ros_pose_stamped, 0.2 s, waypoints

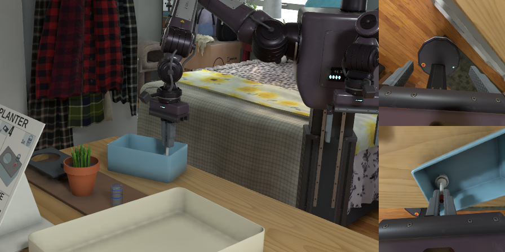R 218 -492 96, 0 0 -100, -57 -82 0, 7. L 308 -10 172, 0 0 -100, 0 -100 0, 110. Base. Camera 1684 -286 608, -95 -10 -30, -11 99 4
right_pose: {position: {x: 0.2181, y: -0.4924, z: 0.0961}, orientation: {x: -0.954, y: 0.301, z: 0.000, w: 0.000}}
right_gripper: {position: 0.0072}
left_pose: {position: {x: 0.3077, y: -0.0100, z: 0.1716}, orientation: {x: -1.000, y: 0.000, z: 0.001, w: 0.001}}
left_gripper: {position: 0.1100}
base: {forward: 0.0000, left: 0.0000, turn_left: 0.000}

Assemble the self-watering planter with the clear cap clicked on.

right_pose: {position: {x: 0.2174, y: -0.4922, z: 0.0954}, orientation: {x: -0.954, y: 0.301, z: 0.001, w: 0.000}}
right_gripper: {position: 0.0462}
left_pose: {position: {x: 0.3076, y: -0.0100, z: 0.1716}, orientation: {x: -1.000, y: 0.000, z: 0.001, w: 0.001}}
base: {forward: 0.0001, left: -0.0001, turn_left: 0.001}
